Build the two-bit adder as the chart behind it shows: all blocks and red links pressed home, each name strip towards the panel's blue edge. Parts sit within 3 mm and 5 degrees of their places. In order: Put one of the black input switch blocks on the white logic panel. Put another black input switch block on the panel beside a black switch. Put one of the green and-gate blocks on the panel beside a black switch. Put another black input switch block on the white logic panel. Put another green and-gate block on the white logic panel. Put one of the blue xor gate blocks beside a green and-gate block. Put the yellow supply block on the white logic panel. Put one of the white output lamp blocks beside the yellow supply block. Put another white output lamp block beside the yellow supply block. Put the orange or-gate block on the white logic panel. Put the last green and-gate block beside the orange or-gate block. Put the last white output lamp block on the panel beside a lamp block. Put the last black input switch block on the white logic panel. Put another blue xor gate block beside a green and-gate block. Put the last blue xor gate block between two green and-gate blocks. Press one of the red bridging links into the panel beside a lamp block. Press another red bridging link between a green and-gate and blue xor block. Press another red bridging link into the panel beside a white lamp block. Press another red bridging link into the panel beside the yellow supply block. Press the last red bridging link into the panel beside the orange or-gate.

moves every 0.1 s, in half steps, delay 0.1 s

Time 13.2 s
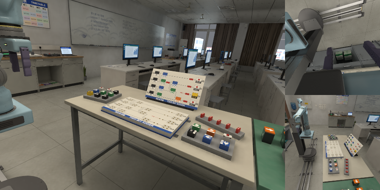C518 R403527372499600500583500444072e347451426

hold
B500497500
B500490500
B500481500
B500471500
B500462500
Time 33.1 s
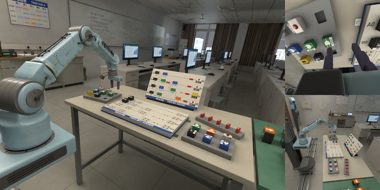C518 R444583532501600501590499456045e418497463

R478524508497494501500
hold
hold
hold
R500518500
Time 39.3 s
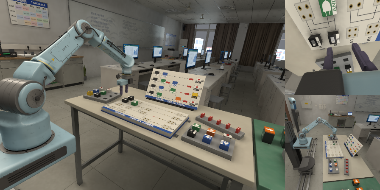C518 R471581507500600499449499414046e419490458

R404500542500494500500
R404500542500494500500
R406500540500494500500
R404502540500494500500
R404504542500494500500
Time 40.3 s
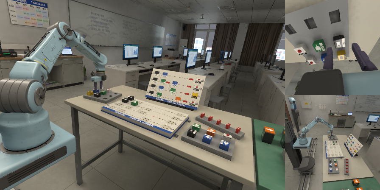C518 R425586527500600499458499409046e393495463

R492510504500498500500
hold
hold
hold
R503518499
R503536499
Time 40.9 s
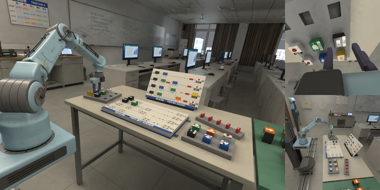C518 R424587528500600499459499409046e393497464

R500540500e494522513
R499530497500500500460
R497518495500500500460
R500508494500500500460
R499502497500500500465
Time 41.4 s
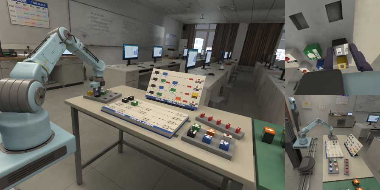C518 R424595527500600499459499409033e392500466

hold
hold
hold
hold
R500482500
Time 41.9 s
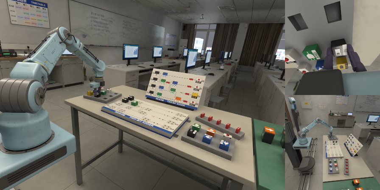C518 R423595527500600499459499409032e392500466

R503458499
R517436487502502501500
R534432473500504500500
R556446460500506500500
R570468449500506500500
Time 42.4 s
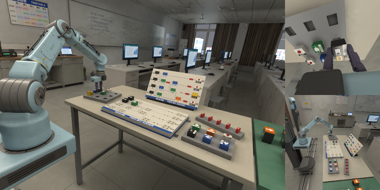C518 R430581521500600500457499410032e394490460

R578484444500506500500
R578494444498508499500
R580498442498508499500
R580500442500508500500
R578504444500508500500
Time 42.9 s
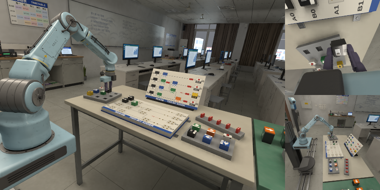C518 R452578506500600500451499413032e406483455

R575512445498508499500
R570524449500508500500
R559536456500506500500
R539540473498506499500
R516534489
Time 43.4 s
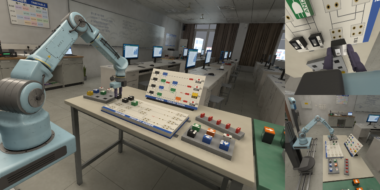C518 R468586493499600499445499416032e417485454

R505518497500502500500
R503506499
hold
hold
hold
hold
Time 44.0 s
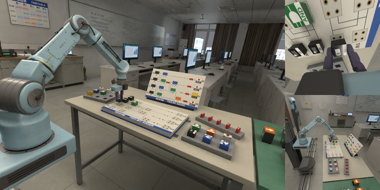C518 R469588493499600499444499417032e418486455

R500504500
R500510500
R500516500
R499518502
R499522502
R500526500
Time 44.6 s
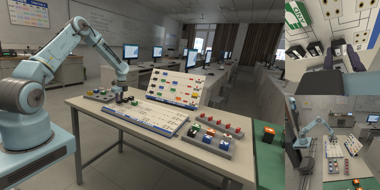C518 R469592493499600499444498417032e419489456

R500524500
R500518500
R500508500
R500496500
R500494500
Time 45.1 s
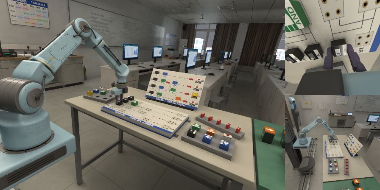C518 R469594493499600499444499417032e420489457

hold
hold
R500494500500500500513
hold
hold
hold
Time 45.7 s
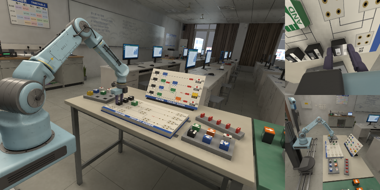C518 R469593493500600499444499417044e419489457

hold
hold
R500488500
R501468503
R491452516
R472446539500498500500
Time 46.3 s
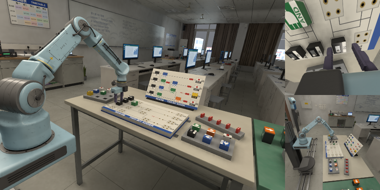C518 R469589494500600499444499417045e418486455

R455456559500496500500
R445474570500494500500
R441492577500492500500
R438498578500492500500
R437500580500492500500
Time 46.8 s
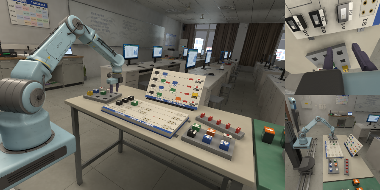C518 R456581511500600499449499414045e408490459

R437500580500492500500
R437502580500494500500
R438504578502494501500
R441508575502492501500
R445514570502492501500
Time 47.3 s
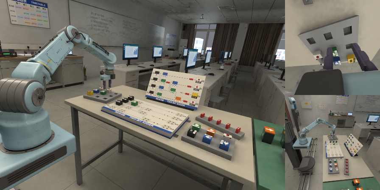C518 R439581533500600499454499411045e403502467

R456522557500492500500
R473528535500494500500
R488524517
hold
hold
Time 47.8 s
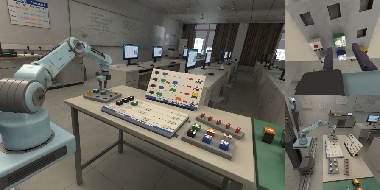C518 R431587544500600499459499409045e402512472

hold
R501518498
R501536498503498499500
R501540498
R499530497500500500460
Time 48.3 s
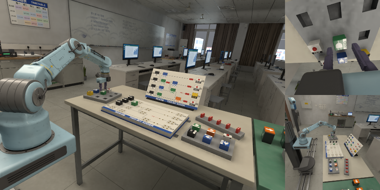C518 R431592543500600500460500409045e401514472

R499518497500500500460
R499508496500500500460
R497502495500500500466
hold
R500502500
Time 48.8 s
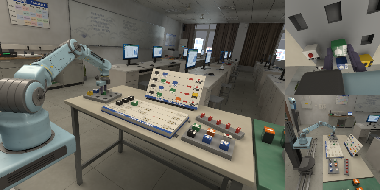C518 R431595543500600500459500409032e401514473

hold
R500498500
R500478500
R501454496
R514434477500502500500e494452479
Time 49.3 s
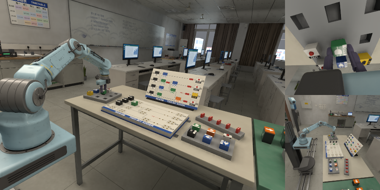C518 R431590542500600500459500409032e401511472

R530430455e496434469
R544446432500504500500
R553470418500506500500
R557488411500506500500
R557496411498506499500
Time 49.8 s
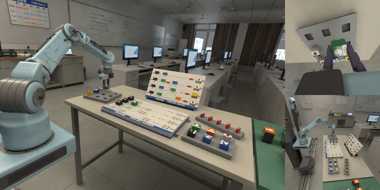C518 R442579524500600500456500410032e402492462

R557500411498506499500
R558500410498506499500
R558500410499506502500
R558500410499506502500
R557500411498506499500
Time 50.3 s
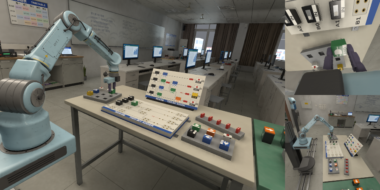C518 R458579499500600500451500413032e410481452

R557500411498506499500
R558504410500506500500
R557510411500506500500
R550522420500506500500
R544534430498506499500
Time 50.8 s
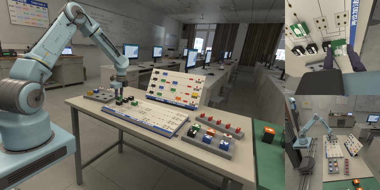C518 R473581475500600500446500416032e420475444

R530538453
R514536477500504500500
R504524493
hold
hold
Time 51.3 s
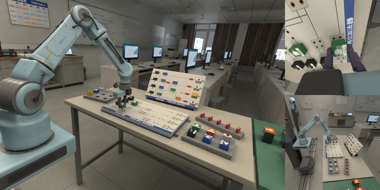C518 R477588468500600500444500417032e426478445

hold
R499504502
R501508503
R502514501501498498500
R500518500
R498524499
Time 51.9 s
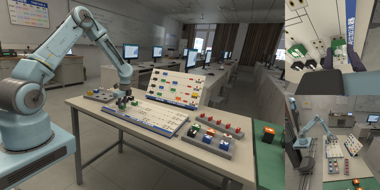C518 R477591469501600500445500417032e427479446

R500526500
R500524500
R500518500
R500508500
R500496500
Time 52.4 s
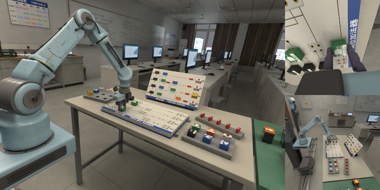C518 R477594469500600500445500417032e428481447

R500494500
hold
hold
R500494500500500500513
hold
hold
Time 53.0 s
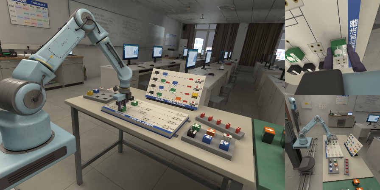C518 R477594469500600500445501417037e428480446

hold
R500486500
R501464503
R490450518
R469448542
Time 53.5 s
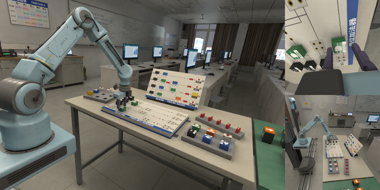C518 R477588469500600500444501417045e425477444

R449460565499498502500
R441478577499496502500
R437492582500494500500
R434498583500494500500
R434500583500496500500
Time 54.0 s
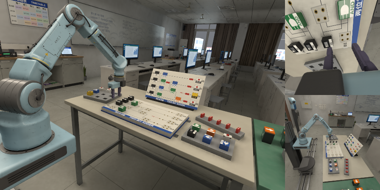C518 R462581489500600500447500415045e412479450

R436500584500496500500
R434500585500494500500
R436500584500494500500
R436500584500494500500e460538531
R434502583500494500500
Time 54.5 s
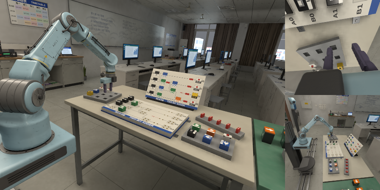C518 R445581512500600499451499413045e401488458

R434502583502494501500
R437500582502496501500
R435500582500496500500
R434504583500494500500
R437508580500494500500
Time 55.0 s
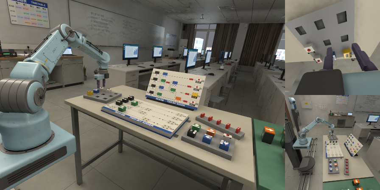C518 R427581535500600499455499411045e395502467

R441516577502494501500
R454524561502496501500
R470530539
R487524519500498500500
R496512507
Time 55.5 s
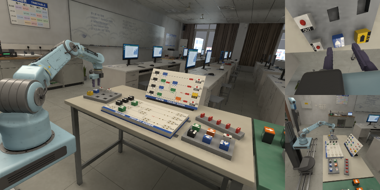C518 R415586550500600499458499409045e395518474

R499502502
hold
hold
R500518500
R501536498
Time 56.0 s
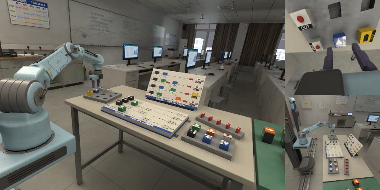C518 R415587551500600499459499409045e395519474

R501540498
R499528497502498501460
R497518495502498501460
R497508495500500500460
R499500497500500500465
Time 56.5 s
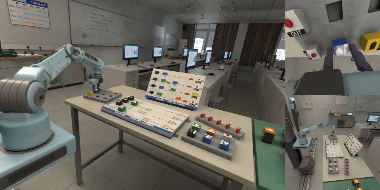C518 R415595550500600500460500408033e394520475

hold
hold
hold
hold
R500478500
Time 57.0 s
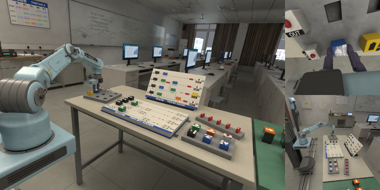C518 R415595550500600500460500408032e394520475

R503452497
R523432489500502500500
R549432479
R574448468500504500500
R588470458498506499500
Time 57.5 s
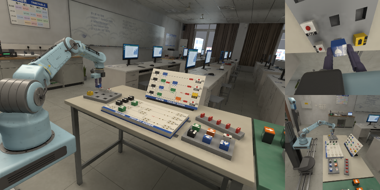C518 R424580545500600500458500409032e398509471

R595488456498506499500
R597496456500506500500
R595500456500506500500
R597500456
R597498456500504500500
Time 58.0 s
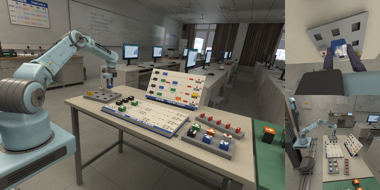C518 R450578533500600499454499411032e410502467

R594500458500506500500e544494489
R597500456501506498500
R595500456501506498500
R597498454500506500500
R595500456500506500500
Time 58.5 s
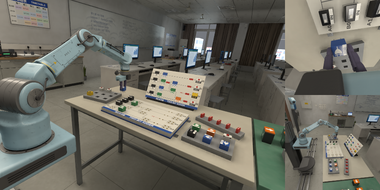C518 R476578521500600500449500414032e424501463

R597504456498506499500
R594508458498506499500
R587522460500504500500
R577536466500504500500
R549540479501504498500
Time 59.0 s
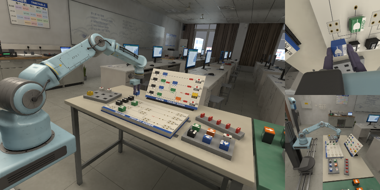C518 R500583509500600499445499417032e441507460

R522538491
R506522496500502500500
hold
hold
hold
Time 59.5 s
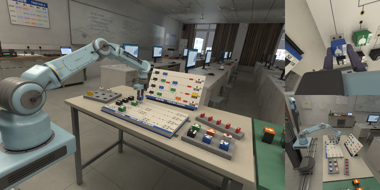C518 R503588508500600499444499417032e443510460

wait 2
R499506502
R499514502
R500518500
R500520500
R500524500
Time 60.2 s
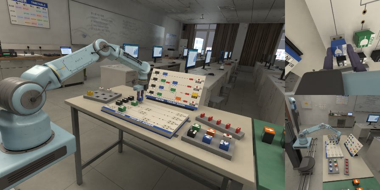C518 R503591508500600499444499417032e444512460

R500526500
R500522500502500501500
R500520500
R500510500
R500498500
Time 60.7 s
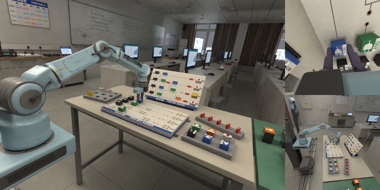C518 R503594508500600500444500417032e444513461

R500494500
hold
hold
R500494500501500498513
hold
hold
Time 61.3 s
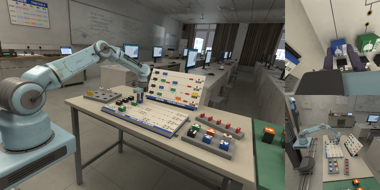C518 R503594508500600500444500417035e444513460

hold
hold
hold
R500488500
R501468503
R485450508
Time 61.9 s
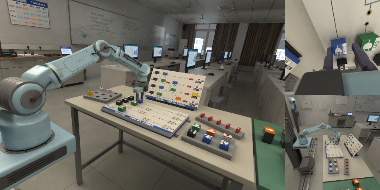C518 R504592508500600500444500417046e444511460

R455446515499498502500
R426456520499496502500
R410474523498496499500
R403490527498496499500
R401498526500494500500
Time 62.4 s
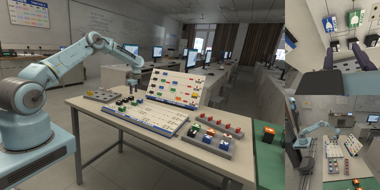C518 R487581513500600500446500416045e429500461

R403500525
R401500526500496500500
R400500528500494500500e432490509
R399500525499494502500
R401500526499494502500
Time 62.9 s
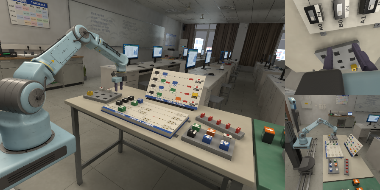C518 R459581521500600500450500413046e411496463

R401500526500494500500
R401500526500496500500
R401500526500496500500
R401502526500494500500
R403504527498494499500
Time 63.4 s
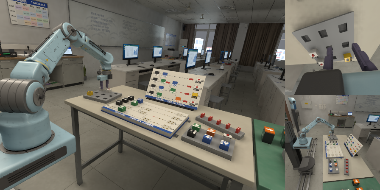C518 R432581528500600500454500411046e395495463

R404508527498494499500
R407514526499494502500
R429522518
R456528513500498500500
R479522506
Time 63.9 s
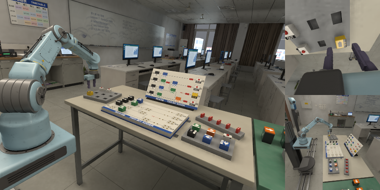C518 R410585535500600499458499409046e384500465

R493510502
R498502499
hold
hold
R501518498
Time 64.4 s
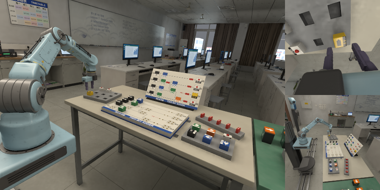C518 R408587535500600499459499409046e384501466

R501536498
R501540498
R499530497502498501460
R497518495502498501460
R497508495500500500460
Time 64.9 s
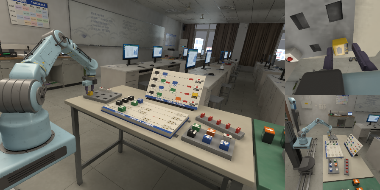C518 R408595534500600500459500409038e383504467

R499500497500500500462
hold
hold
R500500500
hold
